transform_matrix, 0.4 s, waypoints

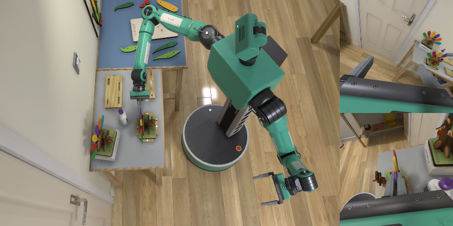R 554 -210 195, 40 70 -60, 87 -50 0, 5. L 319 520 403, 82 -35 -45, -29 -94 19, 110. Base. Camera 776 442 1734, -22 -33 -92, -85 53 1
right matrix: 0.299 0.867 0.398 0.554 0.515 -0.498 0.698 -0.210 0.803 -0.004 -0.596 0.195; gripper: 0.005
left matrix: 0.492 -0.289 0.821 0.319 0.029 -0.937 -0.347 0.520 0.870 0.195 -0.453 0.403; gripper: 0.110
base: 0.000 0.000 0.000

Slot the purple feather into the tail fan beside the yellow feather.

right matrix: 0.299 0.867 0.398 0.555 0.517 -0.497 0.697 -0.208 0.802 -0.003 -0.597 0.185; gripper: 0.001
left matrix: 0.492 -0.289 0.821 0.319 0.029 -0.937 -0.347 0.520 0.870 0.194 -0.452 0.403
